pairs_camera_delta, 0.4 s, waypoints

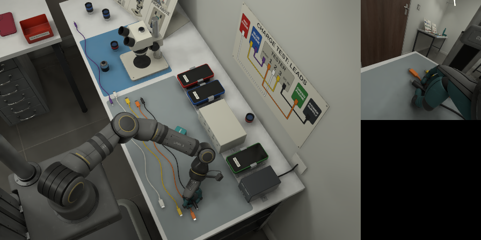R 55 321 1317, 23 77 59, -80 50 -33, 6, tips 15 28 91, 14 57 91, 5 37 63. Base. Camera 1300, 0 -50 -87

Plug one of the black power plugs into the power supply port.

position x=+1 y=+1 z=+1 rotation rx=+0.1 ry=+0.1 rz=-0.2 grip=-6 thumb thumb_x=+1 thumb_y=+9 thumb_z=-5 index index_x=+2 index_y=-11 index_z=-4 middle middle_x=+0 middle_y=+0 middle_z=-3 | base forward=+0 left=+0 turn_left=+0.0
